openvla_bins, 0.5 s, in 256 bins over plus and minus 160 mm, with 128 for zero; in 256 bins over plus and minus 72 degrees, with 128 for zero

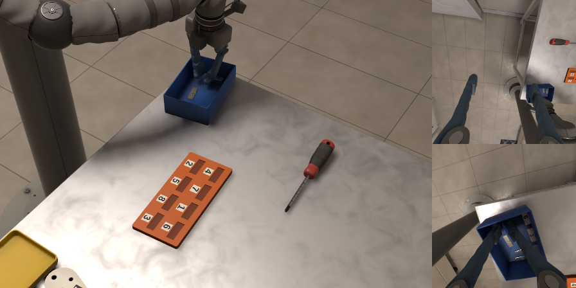R -26 -163 1609, -7 63 77, 79 50 -34, 13. L 255 -401 1455, 2 69 73, -61 58 -54, 124. Camera 1886, -2 -69 -73

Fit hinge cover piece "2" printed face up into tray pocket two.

128 128 128 129 128 129 0 128 128 128 128 128 128 255
